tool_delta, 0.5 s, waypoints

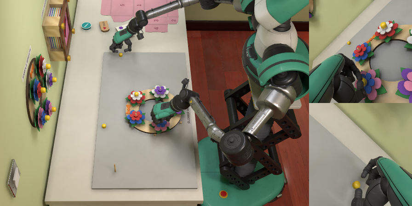R -133 1459 1541, -1 100 -2, -99 -1 -15, 15, tips 17 26 106, 17 68 108, 6 43 74, -10 40 66, -22 39 60. L 62 1428 1088, -1 100 0, 99 1 -11, 0, tips 17 -38 105, 19 -52 107, 6 -43 74, -10 -40 66, -21 -39 60. Base. Camera 1491, 2 77 64, 100 -2 0

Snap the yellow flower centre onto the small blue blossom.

R500502506501500500501t500501500i500499500m500500500r500500500l500500500 L499501511499500500500t501501501i500499501m500500499l500500500 B500500500
